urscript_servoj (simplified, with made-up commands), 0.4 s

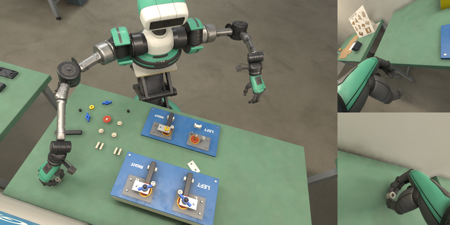R joints 113 63 -122 58 -110 58 -110, 585 -636 23, 0 0 -100, 43 -90 0, 17, tips 15 28 124, 23 59 126, 6 61 125, -10 40 66, -21 39 59. L joints 128 94 -104 118 77 -71 32, 479 399 151, 1 -1 -100, -100 -10 -1, 36, tips 15 -21 125, 24 -72 125, 6 -72 125, -10 -40 66, -21 -39 59. Torso joints 204. Base. Camera 920 -288 990, -47 23 -85, 32 95 8
right: servoj([1.9701, 1.1021, -2.1280, 1.0077, -1.9112, 1.0161, -1.9261])
right: rq_move(210)
right: set_thumb([0.015, 0.028, 0.124])
right: set_index([0.023, 0.059, 0.126])
right: set_middle([0.006, 0.061, 0.125])
right: set_ring([-0.010, 0.040, 0.066])
right: set_little([-0.021, 0.039, 0.059])
left: servoj([2.2338, 1.6395, -1.8120, 2.0631, 1.3354, -1.2333, 0.5583])
left: rq_move(159)
left: set_thumb([0.015, -0.021, 0.125])
left: set_index([0.024, -0.072, 0.125])
left: set_middle([0.006, -0.072, 0.125])
left: set_ring([-0.010, -0.040, 0.066])
left: set_little([-0.021, -0.039, 0.059])
set_torso([0.204])
set_base([0.000, 0.000, 0.0000])

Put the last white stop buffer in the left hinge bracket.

right: rq_move(255)
right: set_thumb([0.015, 0.031, 0.124])
right: set_index([0.024, 0.051, 0.125])
right: set_middle([0.006, 0.054, 0.125])
left: rq_move(160)
set_base([0.000, 0.000, 0.0003])
